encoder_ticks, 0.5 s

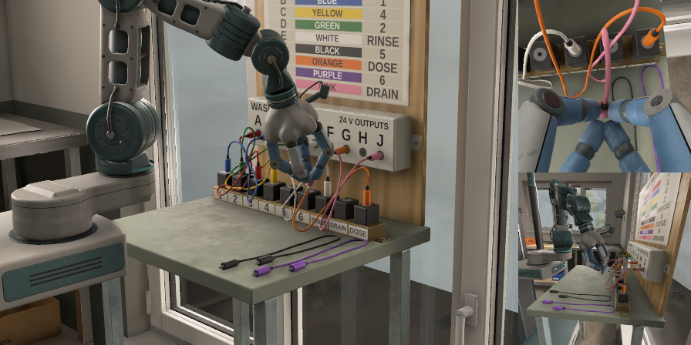R joints -3 57 -3 126 -22 42 104, 502 -199 133, 35 0 -94, -73 -63 -27, 9, tips 0 -19 155, 17 0 155, 0 9 152, -10 0 153. Torso joints 576. Base. Camera -643 -1367 523, 64 73 -23, 75 -66 -2
2016,2696,2012,3487,1793,2524,3230,9,0,-19,155,17,0,155,0,9,152,-10,0,153,576,0,0,2048

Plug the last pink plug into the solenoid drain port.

2030,2701,2118,3540,1696,2206,3176,0,0,-9,150,1,0,146,0,-2,146,1,0,146,576,0,0,2048
